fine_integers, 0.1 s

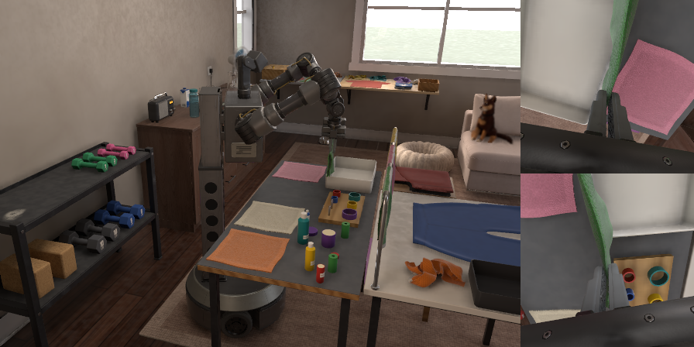R 475 -94 211, -1 0 -100, 98 -21 -1, 6. L 510 63 209, 0 0 -100, -98 22 0, 5. Base. Camera 23 -2167 906, 5 93 -36, 100 -5 1
47470,-9446,21076,-24426,-19681,45,595,50960,6299,20927,-19653,24482,43,460,0,0,0

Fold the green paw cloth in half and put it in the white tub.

47504,-9396,21054,-24437,-19684,49,727,51009,6355,20907,-19633,24502,38,185,-37,0,3
